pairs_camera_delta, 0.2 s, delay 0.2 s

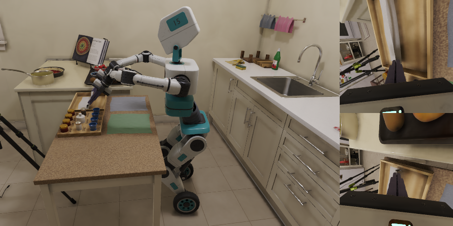R -599 -180 1852, -67 71 22, 72 56 41, 2. L -559 -76 1642, -67 71 23, 73 55 41, 2. Base. Camera 744, 4 -90 -44

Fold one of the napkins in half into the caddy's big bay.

R: position x=+15 y=+12 z=+9 grip=-2 | L: position x=+14 y=+14 z=+9 rotation rx=+0.0 ry=+0.0 rz=-0.1 grip=-2 | base forward=+0 left=+0 turn_left=+0.0
